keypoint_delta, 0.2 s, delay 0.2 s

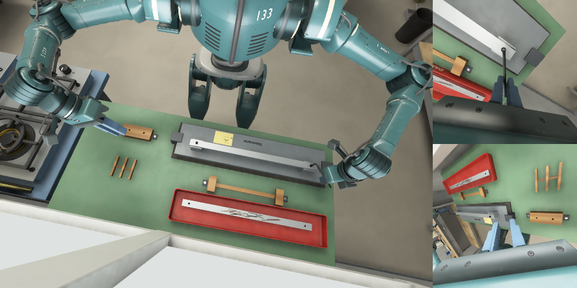R -250 535 235, 54 84 -8, -83 54 13, 22. L 415 653 126, 4 100 0, 99 -4 16, 9. Base. Camera 770, 6 93 35, 100 -6 0

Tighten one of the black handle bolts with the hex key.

R498502498500499501500499501 L494502497481501495498499496 B500500500
